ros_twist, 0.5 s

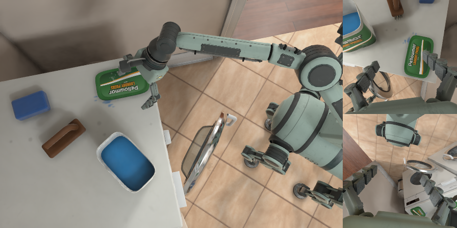R 331 40 1066, 0 0 -100, 0 100 0, 116. L 763 372 956, 27 43 -86, 92 -37 10, 116. Camera 510 546 1730, 14 -22 -97, -84 -54 0

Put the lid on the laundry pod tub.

right_twist: {linear: {x: 0.000, y: 0.000, z: 0.000}, angular: {x: 0.00, y: 0.00, z: 0.00}}
right_gripper: {position: 0.116}
left_twist: {linear: {x: 0.125, y: -0.046, z: -0.083}, angular: {x: 0.18, y: 0.07, z: -0.61}}
left_gripper: {position: 0.116}
